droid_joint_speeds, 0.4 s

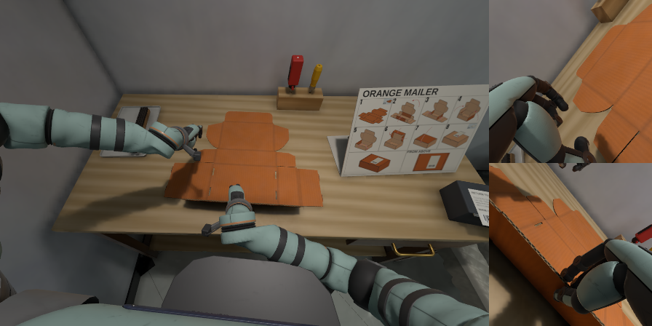R joints 24 7 -65 104 9 -103 98, 353 60 59, 17 2 -99, 98 11 17, 0, tips 13 32 104, 20 42 104, 3 41 105. L joints 73 61 -98 107 32 -54 110, 519 204 113, 14 -2 -99, -98 13 -14, 26, tips 15 -13 90, 13 -66 91, 5 -37 63. Torso joints 287. Base. Head 5 52. Camera 108 7 653, 55 5 -84, 9 -100 -1

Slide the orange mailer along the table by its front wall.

[0.03, -0.01, -0.01, -0.02, 0.02, 0.04, -0.04, 1.00, 0.000, 0.000, 0.000, 0.000, 0.000, 0.000, 0.000, 0.000, 0.000, -0.01, 0.03, 0.00, 0.02, -0.02, 0.01, 0.00, 0.68, 0.000, 0.000, 0.000, 0.000, 0.000, 0.000, 0.000, 0.000, 0.000, 0.000, 0.000, 0.000, 0.000, 0.00, 0.00]
